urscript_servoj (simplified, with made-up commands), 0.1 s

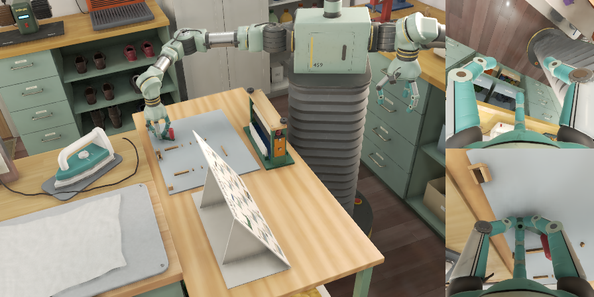R joints 92 93 -103 82 -116 94 63, 318 -666 925, 0 0 -100, 21 98 0, 14, tips 0 -15 146, 13 7 146, -13 8 146. L joints 108 47 -81 117 -115 131 -63, 399 211 1155, 0 0 -100, 0 -100 0, 89, tips 0 53 147, 45 -26 147, -45 -26 147. Torso joints 400. Base. Camera 1642 -54 1875, -78 -21 -59, -19 98 -9
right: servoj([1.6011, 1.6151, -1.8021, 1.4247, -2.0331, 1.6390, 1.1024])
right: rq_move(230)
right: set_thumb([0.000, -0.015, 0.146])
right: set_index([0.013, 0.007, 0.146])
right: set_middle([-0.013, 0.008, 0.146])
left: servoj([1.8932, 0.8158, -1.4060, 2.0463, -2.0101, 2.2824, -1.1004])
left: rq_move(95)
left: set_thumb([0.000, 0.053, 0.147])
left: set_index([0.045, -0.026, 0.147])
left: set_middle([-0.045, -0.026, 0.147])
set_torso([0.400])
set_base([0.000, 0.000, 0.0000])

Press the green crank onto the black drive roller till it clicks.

right: servoj([1.6207, 1.6270, -1.7593, 1.4445, -2.0850, 1.7140, 1.0640])
right: rq_move(255)
right: set_thumb([0.000, -0.003, 0.140])
right: set_index([-0.002, -0.002, 0.137])
right: set_middle([0.003, -0.002, 0.137])
left: rq_move(96)
set_base([0.000, 0.000, 0.0003])
